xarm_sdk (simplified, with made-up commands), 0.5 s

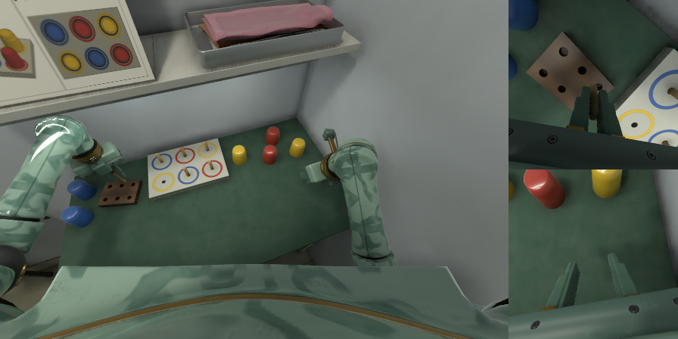R 420 -180 101, 39 15 -91, 35 -94 0, 40. L 420 447 78, 0 0 -100, 64 -77 0, 11. Base. Head 0 58. Camera 120 0 605, 53 0 -85, 0 -100 0
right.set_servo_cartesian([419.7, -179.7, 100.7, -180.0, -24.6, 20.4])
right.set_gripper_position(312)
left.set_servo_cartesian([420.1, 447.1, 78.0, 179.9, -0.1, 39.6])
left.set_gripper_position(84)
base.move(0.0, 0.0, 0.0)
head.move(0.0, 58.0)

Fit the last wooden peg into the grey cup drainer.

right.set_servo_cartesian([419.7, -179.8, 100.7, -180.0, -24.6, 20.4])
left.set_servo_cartesian([426.5, 354.2, 79.1, 179.7, 0.1, 39.6])
left.set_gripper_position(0)
base.move(0.1, 0.1, 0.0)
